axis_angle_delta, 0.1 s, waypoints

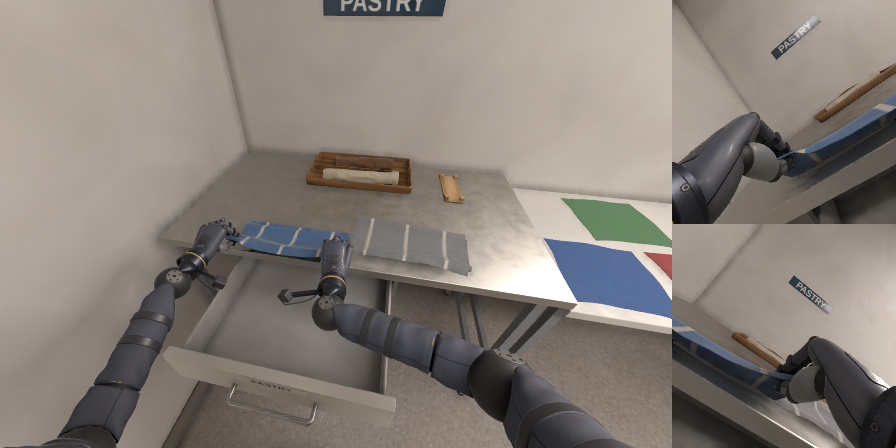R 637 129 920, 78 9 -62, 62 7 78, 0, tips 16 37 125, 23 52 126, 4 52 126, -13 47 122, -28 49 109. L 637 426 920, 78 -5 -63, -63 5 -78, 0, tips 15 -35 125, 20 -49 125, 3 -49 126, -12 -47 122, -28 -88 110. Base. Head 11 40. Camera 134 17 1450, 75 15 -64, 20 -98 0

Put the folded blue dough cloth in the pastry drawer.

right position: 0.0 0.0 0.8; rotation: -0.23 -0.97 -0.06 1.1; gripper: 0.0; thumb: 0.3 3.4 -1.5; index: -0.4 -2.0 -0.9; middle: 0.1 -1.0 -0.5; ring: 0.0 0.0 0.0; little: 0.0 0.0 0.0
left position: -0.1 0.1 0.8; rotation: 0.16 -0.99 -0.01 1.2; thumb: 0.4 -3.2 -1.5; index: -0.1 1.7 -0.8; middle: 0.2 1.0 -0.5; little: 0.0 -0.1 0.0
base: 0.0 0.0 0.0
head: -0.1 0.0
